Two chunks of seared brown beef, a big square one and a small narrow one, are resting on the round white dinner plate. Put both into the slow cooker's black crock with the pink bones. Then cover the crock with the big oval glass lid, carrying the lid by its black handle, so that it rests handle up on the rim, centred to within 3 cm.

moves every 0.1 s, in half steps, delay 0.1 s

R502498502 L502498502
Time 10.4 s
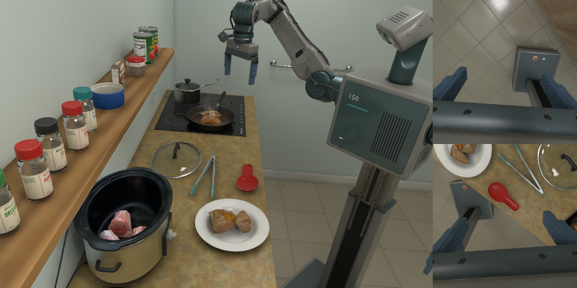C530 R523598537500600500433500574110e559549620 L636651367500600500433500575110e697531384

R502492502 L502492502
R502478502e502476498 L502478502e498482500
R502460502e502460498 L502460500e500464500
R504450502e498450498 L504450500e498452498
R504452502e496454500 L504454502e496452496
R504468502e496466500 L504468502e494466497
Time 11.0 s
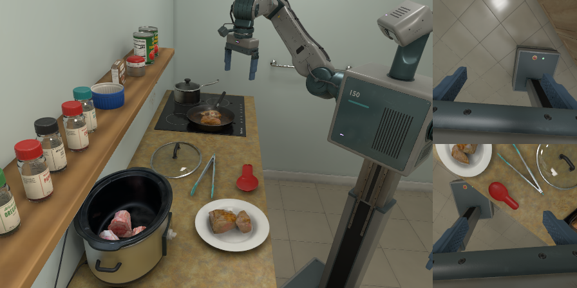C530 R523593537500600500433500574110e559544620 L636646367500600500433500575110e697526384

hold
hold
hold
hold
hold
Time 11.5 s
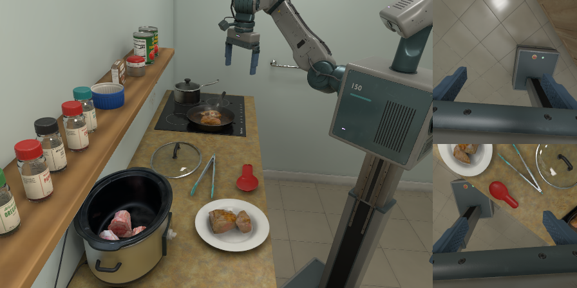C530 R523590537500600500433500574110e559540620 L636642367500600500433500575110e696522384

R504496502
R502498502
R498502498498498500500
R491512495498494500500
R485524491496488500500
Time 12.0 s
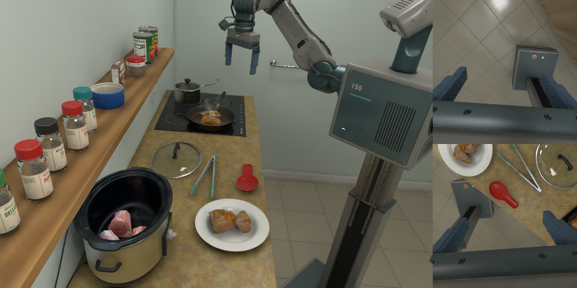C530 R523589537500600500433500574110e559540620 L636642367500600500433500575110e697522384

R477536488494482499500
R472548483490478499500
R465560477488474499500
R463572472486470499500
R462582466484468500500
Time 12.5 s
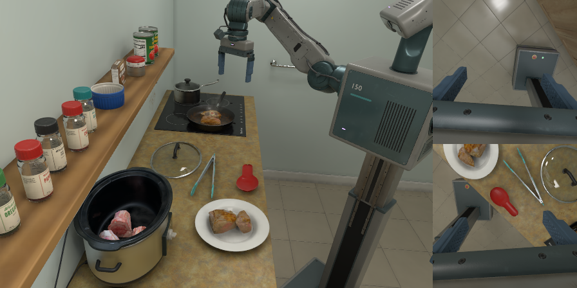C530 R518598533501600495424504565110e550550620 L636642366500600500433500575110e697522384

R464590462482466500500
R467600457480464500500
R473606453478464502500
R479612450476466502500
R484612447476466504500e465648488
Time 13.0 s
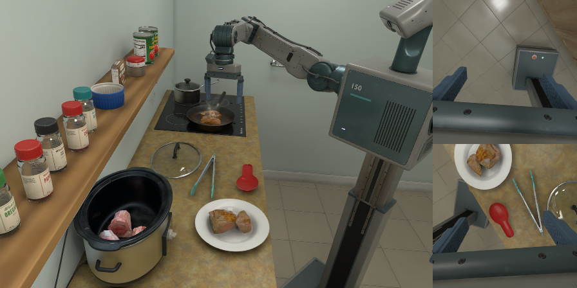C530 R510618524505598482410512542110e536574620 L636642367500600500433500575110e697522384

R490614447476468504500e476646484
R499610448476470504500e488638481 Le494500501
R507608447474474505500
R511600449477476506500
R515592454479480506500
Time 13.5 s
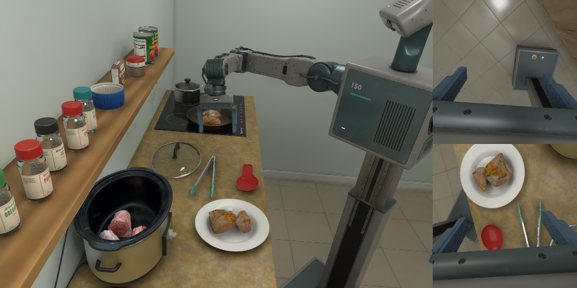C530 R507643513509594466403515517110e531606616 L636642367500600500433500575110e697522384

R518584458481482506500
R518574462483486506500
R519562466484488506500
R517550472486490505500
R516538480490494505500
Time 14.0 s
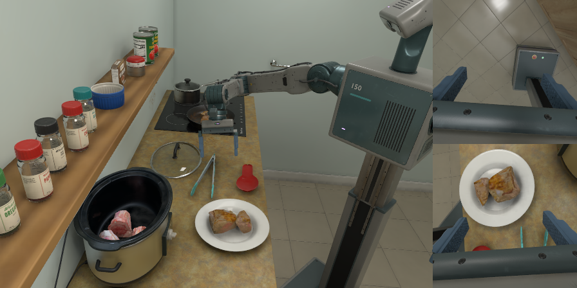C530 R510661503510588454401513502110e535631612 L636642367500600500433500575110e697522384

R513524487494496503500
R509512493496498502500
hold
R502500500
hold
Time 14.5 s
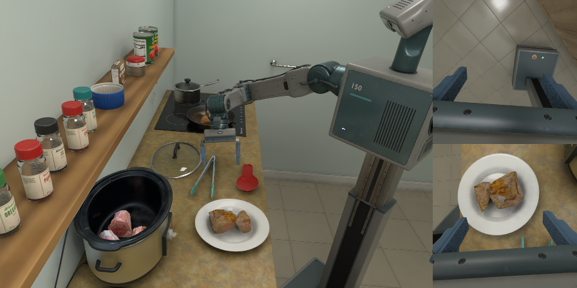C530 R512667500510586450401511498110e539639610 L636642367500600500433500575110e697522384

hold
hold
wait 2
R504496504
R504494504
hold
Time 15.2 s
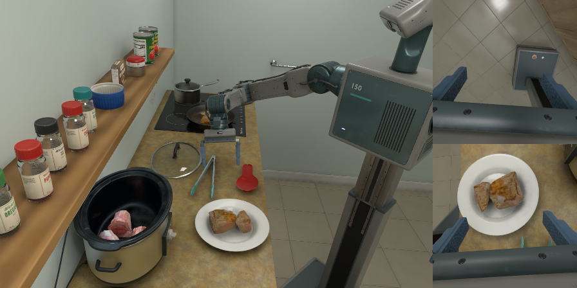C530 R512667500510586450401510498110e539639610 L636642367500600500433500575110e697522384

hold
hold
R503516494498496502500
R502538482494494505494
R502568466491490507500
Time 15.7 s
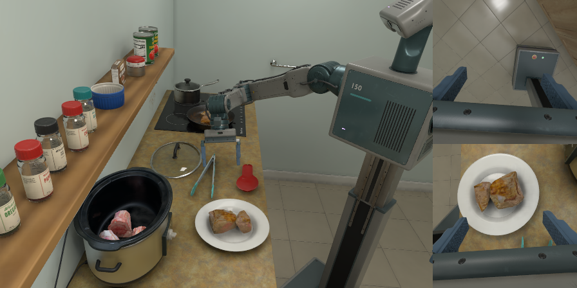C530 R512669499510586449401510497110e539639610 L636642367500600500433500575110e697522384

R503590451489488509491
R506604441489486511500
R508604439489488511500
R509588447493490509500
R508566461
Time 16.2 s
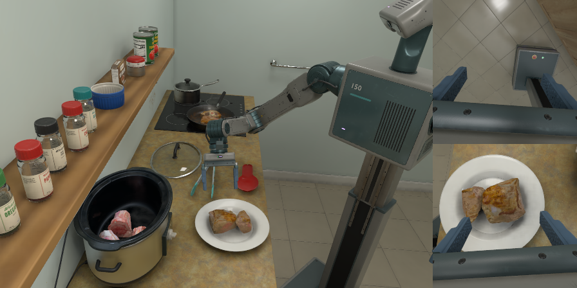C530 R513689488509582443401503488101e552667595 L636642367500600500433500575110e697522384

R506538477498498502500
hold
hold
hold
hold
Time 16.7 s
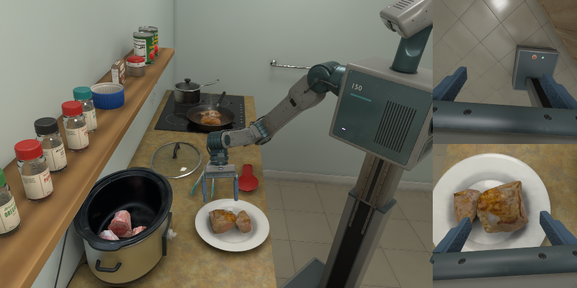C530 R513696484509581443401501486101e559676587 L636642366500600500433500575110e697522384

hold
hold
R501514492498498502500
R500534480498498504497
R503558468
R504570461500498502500
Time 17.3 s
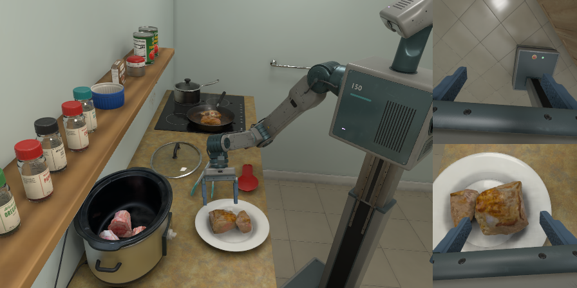C530 R513699482508581442401500485101e561678585 L636642367500600500433500575110e697522384

R510568463
R513556469
R514542478500500500497
R510536485
R505528491500502502497
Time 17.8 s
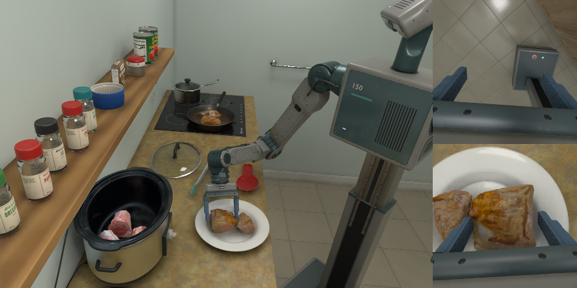C530 R516710476510581442401501484096e569686573 L637642367500600500433500575110e697522384

R499522494500502504500
R494516497501502506497
hold
R494512501501502506497
hold
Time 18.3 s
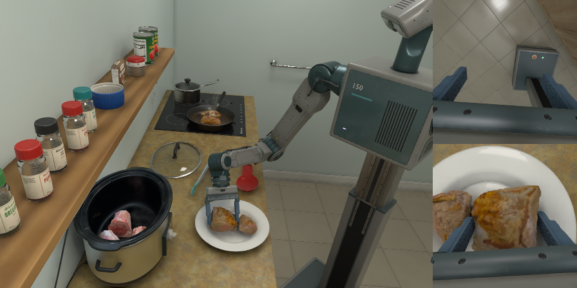C530 R517712474511581442401502484089e570687571 L637642366500600500433500574110e696522384

R494510501501502506497
hold
R492510501501502506497
hold
R494512501501502506497
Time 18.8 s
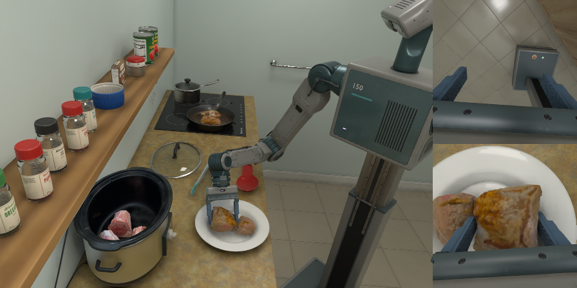C530 R517712474511581442401502484085e570688571 L637642367500600500433500575110e696522384

hold
R494510501501502506497
hold
R494510501501500506497
hold
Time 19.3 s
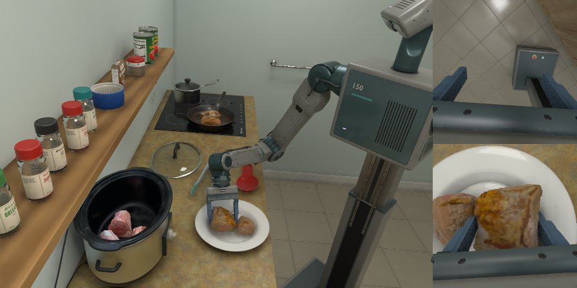C530 R517712474511581442401502484081e571688571 L637642367500600500433500575110e696522384

R494510501499500506497
hold
R492510503501502506497
R492508501
R490498499500502504497
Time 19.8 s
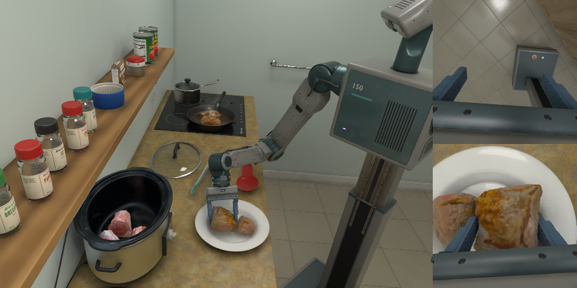C530 R517712474511581442401501483079e571688571 L637642367500600500433500575110e696522384

R485484493
R481464488501502506497
R474444481499504506500
R471426475499506506497
R471416473497506506500
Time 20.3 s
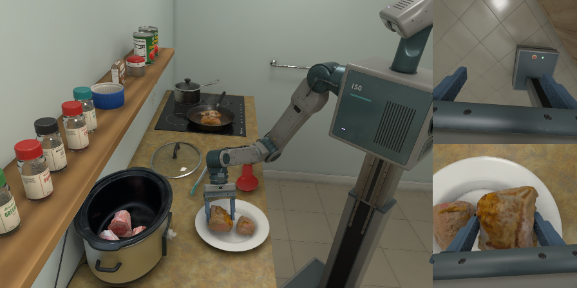C530 R513706472509581442401500485076e568687569 L636642366500600500433500575110e697522384

R476422478497506506497
R482440484
R489464491498502502497
hold
R498494500500500500497 L500498502
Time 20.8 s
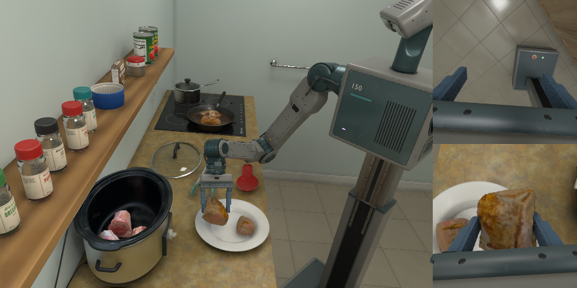C530 R509694467505580441401497488074e561685563 L636642366500600500433500575110e697522384

hold
R502494502498500500497
hold
R502494504498500500497
R502496504500500500500
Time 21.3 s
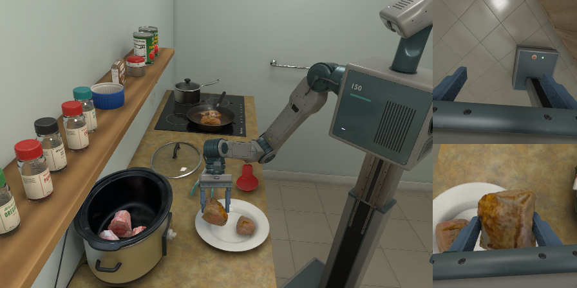C530 R508694467505580440401497488071e561685563 L636642366500600500433500575110e697522384

R500494502500500500497
R491480495500502502500
R480460486498504502497
R465430475496508504500
R452408467495510507497
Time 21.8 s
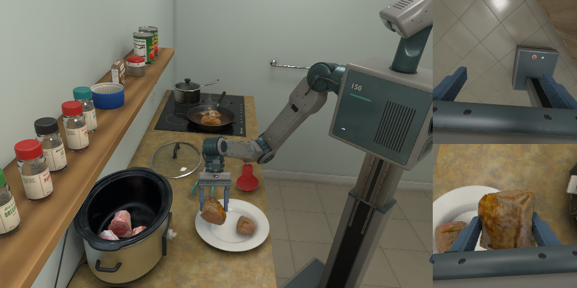C530 R506690466503580440401496489070e559685561 L636642367500600500433500575110e697522384

R442394462495514507500
R435390458495514507497
R429390459495516507500
R421396458495516507497
R411410459495516507500
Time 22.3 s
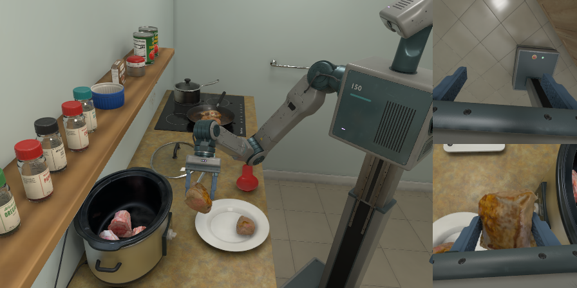C530 R492669457493578438400491500068e547679548 L636642366500600500433500575110e697522384

R399426458495518507500
R387446459495518507500
R379464460496518504500
R377484460496518504500
R379504460496518504497
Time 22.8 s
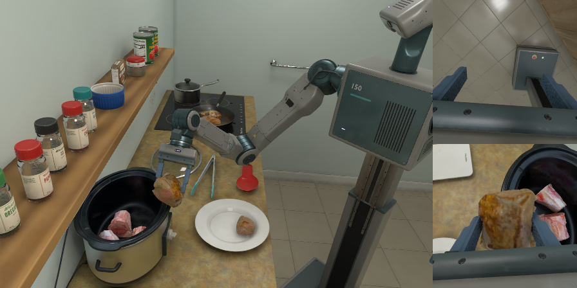C530 R469657448483576437401488512068e535669533 L636642366500600500433500575110e697522384

R385528462498518504500
R392550463500516502500
R404570462502514500500
R414582463502512500500
R430586467502512500500
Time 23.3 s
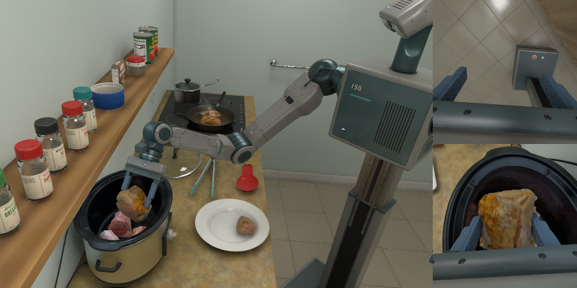C530 R445666439476576439404488524068e528659521 L636642366500600500433500575110e697522384

R443580472
R458568478500508502500
R470554485
R481540490500504502500
R487530493500502502523
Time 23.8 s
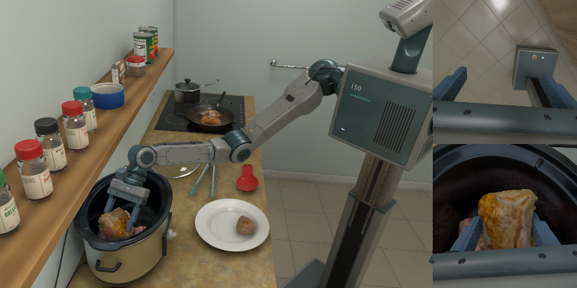C530 R434682432472576441405488529068e526653512 L636642366500600500433500575110e697522384

R492524497
hold
R494516499502502500500
hold
hold
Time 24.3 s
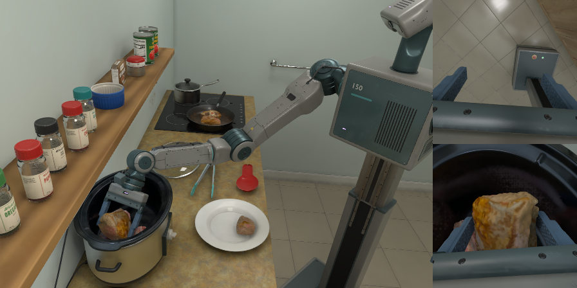C530 R433685431472576441405488529091e525650510 L636642366500600500433500574110e697522384

hold
hold
hold
hold
hold
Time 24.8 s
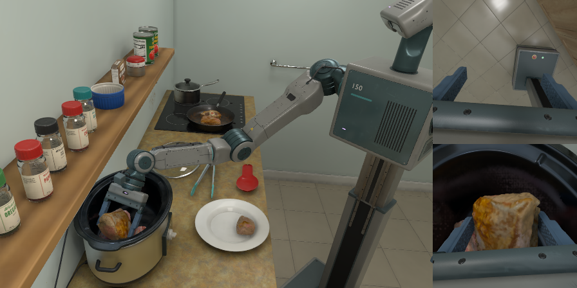C530 R433685432472576442405488529091e525651510 L637642367500600500433500575110e697522384

R503488512
R512468523
R526444540500500500500
R541424550500498500500
R560414558500494498500
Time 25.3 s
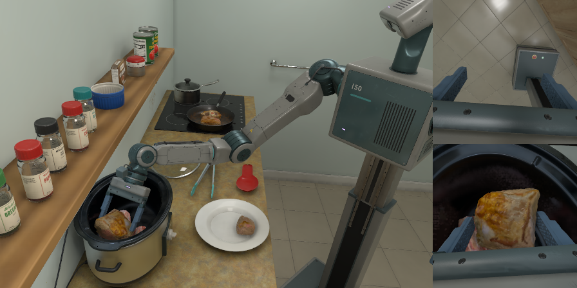C530 R435679435472576442405488529091e526653513 L636642366500600500433500575110e697522384

R574410559502492498500
R587414559502492498500
R597424558504490498500
R609446559506490497500
R617466558508488497497
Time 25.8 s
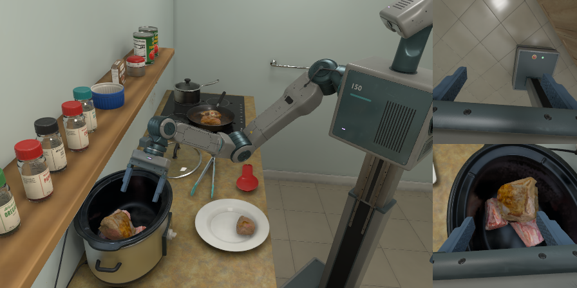C530 R451662447476577442404488524091e529661526 L636642367500600500433500575110e697522384

R623488558508488495500
R626502555510486495500
R628518555510486495500
R628528551510486495496
R624540550510488495500
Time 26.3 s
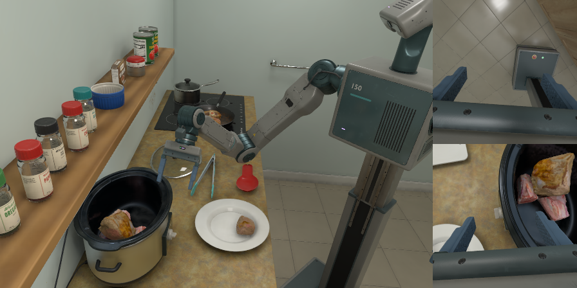C530 R477660459482581445402489515084e535670539 L636642367500600500433500575110e697522384

R622548550512488495500
R620556548511488493500
R620560548511488493496
R617564546511488493500
R615564546511490493500
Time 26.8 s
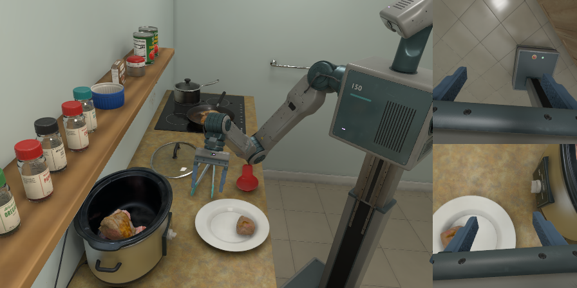C530 R502671468489586450401491506080e548680552 L636642366500600500433500575110e697522384

R613566547509490493500
R611568545509490491497
R607574543509490491500
R599574540509492491500
R582566530507494493500
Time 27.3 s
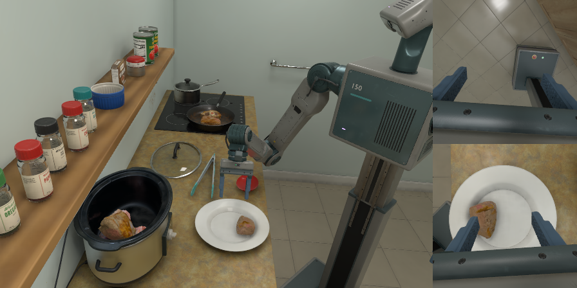C530 R526686478497590456400496499077e567688563 L636642367500600500433500575110e697522384

R560552520506494495500
R533532511
R515516507
hold
hold
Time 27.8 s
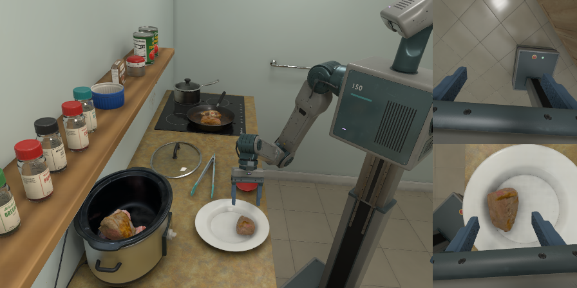C530 R536695481501591458400499496077e581692566 L636642366500600500433500575110e697522384

hold
hold
hold
R504516498
R507536491502498500497
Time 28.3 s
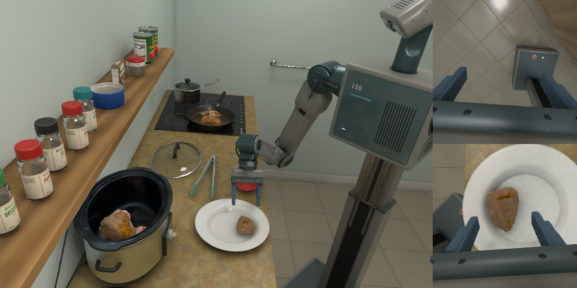C530 R536696481501591458400499496077e581692566 L636642366500600500433500575110e697522384

R510560485
R508572479
R506570479500498500500
R504560481500498502497
R503544486
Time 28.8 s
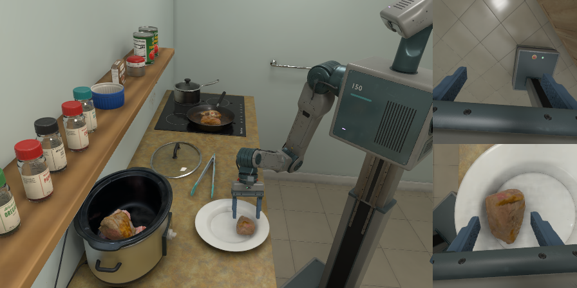C530 R537709477502591459400500494071e591694561 L636642366500600500433500575110e697522384

R503532490500500500497
R501518494
R502508498500500500497
hold
R500504500500502502497
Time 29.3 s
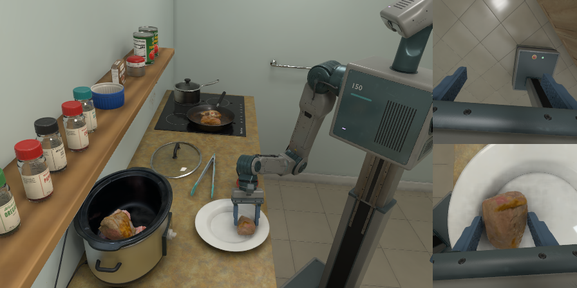C530 R537714475502591459400500494065e595695558 L636642367500600500433500575110e696522384

hold
R500504500498502500497
R500504500498500500500
R500502500500500500497
hold
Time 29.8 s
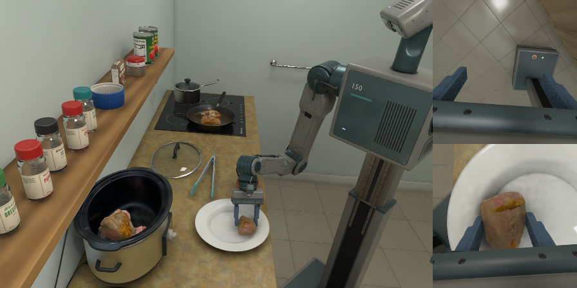C530 R537714475502591459400500494057e595695559 L636642366500600500433500575110e696522384

R500500502500500502497
hold
R500500502500500500497
hold
R500500502500500500497
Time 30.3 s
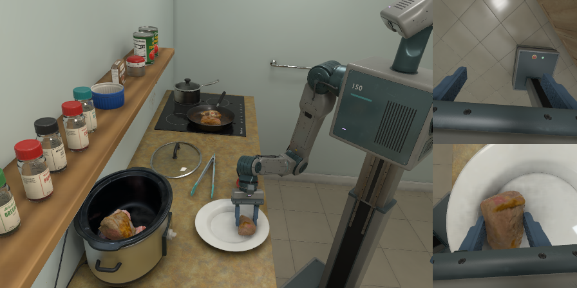C530 R537714475502591459400499494053e595695558 L636642366500600500433500575110e697522384

hold
R502500502500500500497
hold
R502500502500500498497
hold
